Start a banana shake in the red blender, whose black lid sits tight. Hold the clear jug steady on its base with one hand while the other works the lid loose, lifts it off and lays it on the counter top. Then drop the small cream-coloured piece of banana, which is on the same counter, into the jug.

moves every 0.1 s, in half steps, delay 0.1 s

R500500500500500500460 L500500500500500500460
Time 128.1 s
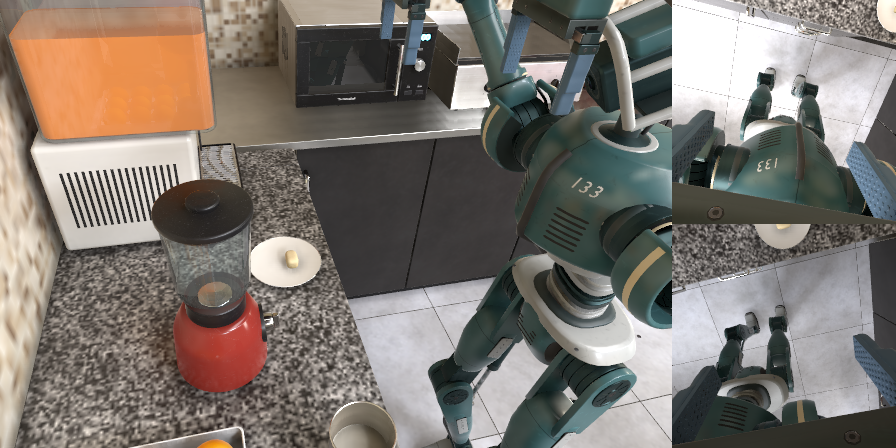C540 R527584465500600500475500597110e567564518 L562569396499600500475500597110e611551352

R490508498499500506460 L492504500500502502500
R476518497497500514460 L480508499499502504500
R462530495493500521460 L466514498500504508500
R450540495491500529460e491528533 L451520497501506513500
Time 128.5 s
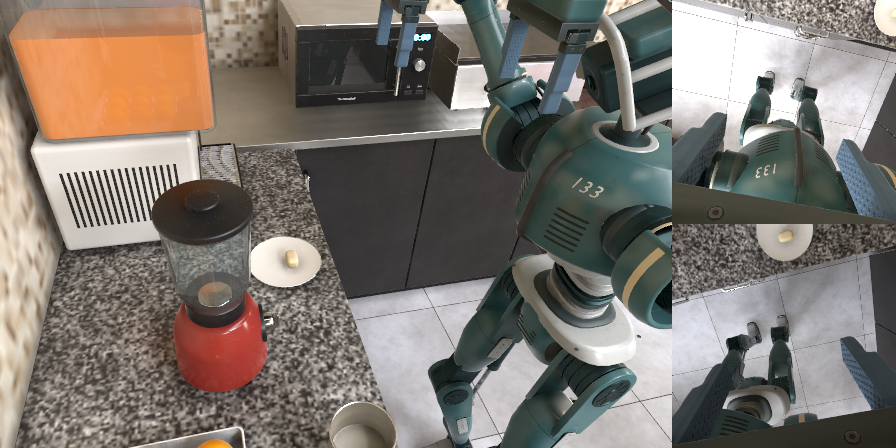C540 R524587464493600499475500597086e566565520 L559570396497600499477500597087e610551352

R446544494490500535460e486534536 L443524497501508515500
R445542491490500535467e488536534 L439526498499508514500
R445542491490500535500e482542533 L437526498498508516500
R444540493490502535500e489538530 L437526498500508516500
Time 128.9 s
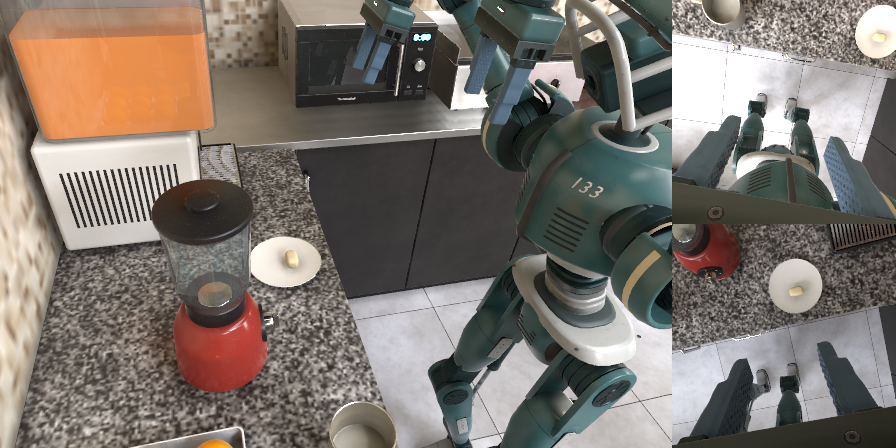C540 R512597463469595492475500597050e564572527 L547576396487599500483498598070e606552351

R444540493490500535500e500528529 L437526496500508516500
R443540491490498535500 L439524496500508516500
R443542489489498532500 L439524498500508516500
R443542489489496532500 L437526498500508516500e482508500
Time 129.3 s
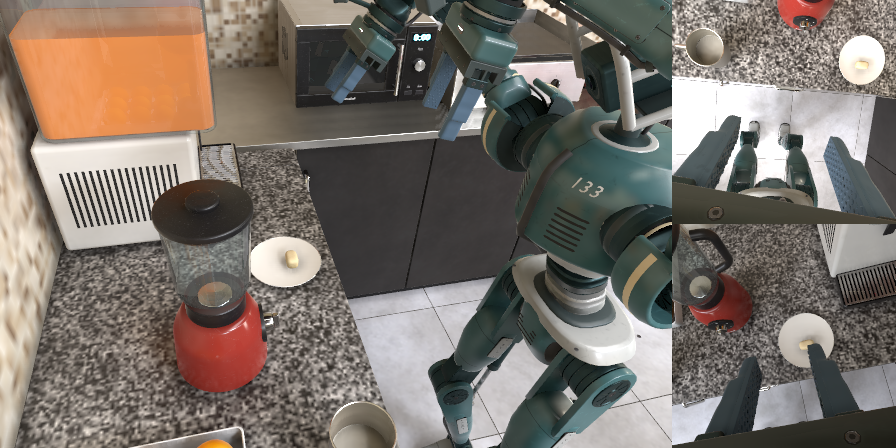C540 R499606461445582486475500597040e562579533 L533581395475597501489496599070e601554350

R441542487487492532500 L437526498498508516500
R444538483485488531500 L439524498498508516500
R445538481485486529500 L437524498500508516500
R445538479486482527500e490538516 L437524498500510516500
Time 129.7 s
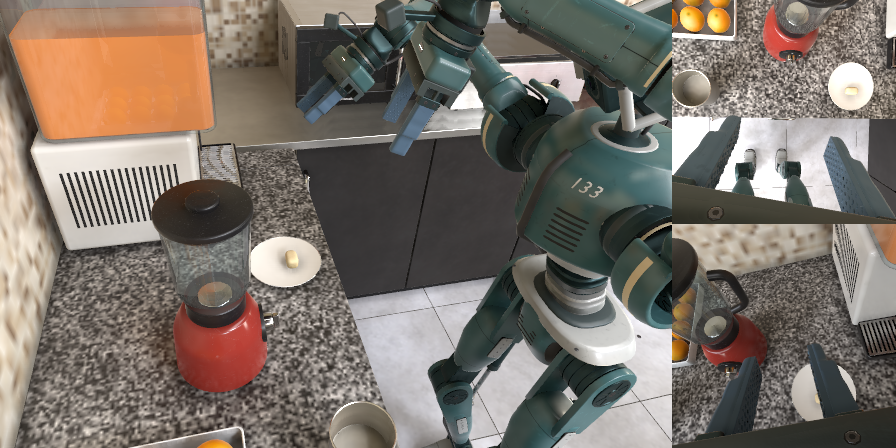C540 R487615458429565473467503594040e560588538 L519587395463593502496496600070e596557350

R448536478486480526500 L437524498500508516500
R450534476484478523500 L439524498500508516500
R452534475485476521500 L439526498500508516500e477514501
R455530473487474520500 L437524498500508516500e477514503
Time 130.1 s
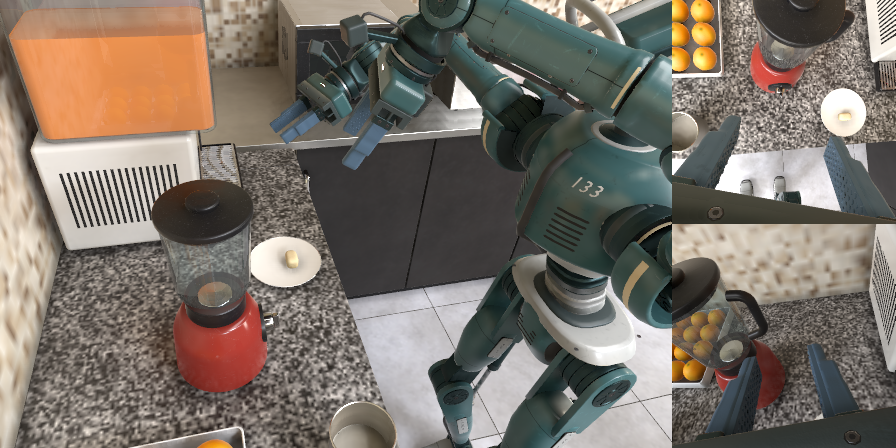C540 R476623452424547455452506587040e557597541 L505592395453588506503495600070e590560348

R457528474488472518500 L437524498498508516500e473518500
R459528474486472515500 L439524498498508516500e471518500
R461530475487470513500 L439524498500508516500e473520500
R461528473488470516500 L439524498501508515500e473522500
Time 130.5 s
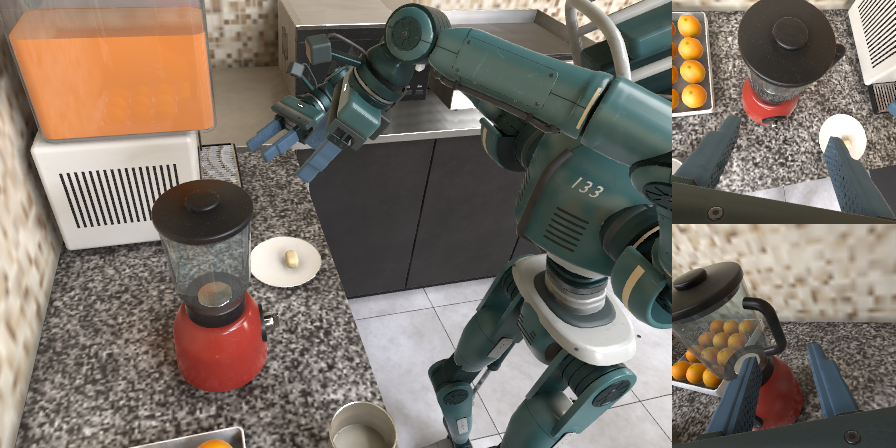C540 R467630446431533435433507574040e553602540 L491598394443582508510497599070e584564349

R461522473488472516500e466466453 L437524498500508516500e471524500
R463522473486472515500 L437522498500508516500e471524500
R465522474486470515500 L443522497501508515500e473524500
R466526476489470514500e451528452 L449520499499508514500
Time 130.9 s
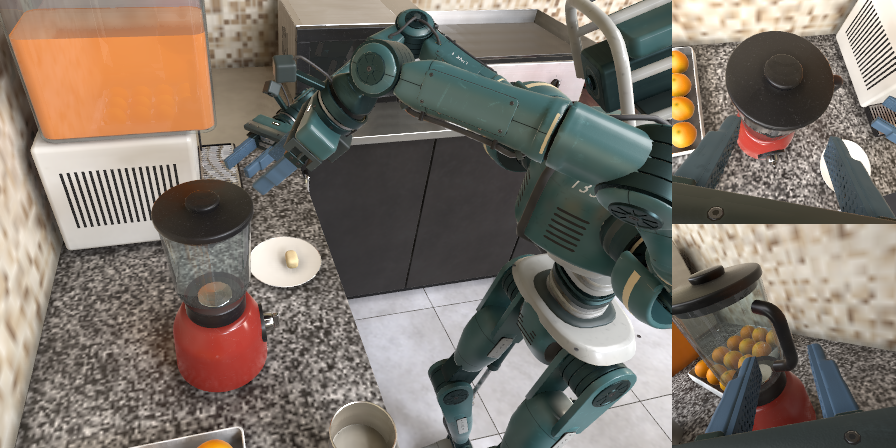C540 R459635440445519419418504557040e545598531 L477603394435575512517498599070e577569349

R472520479491474512500e461536462 L459516499499506512500
R481516485492482508500e470534471 L471510500500504508500
R490508490495490505500e482522481 L485504501
R497504495498496502500 L496500501
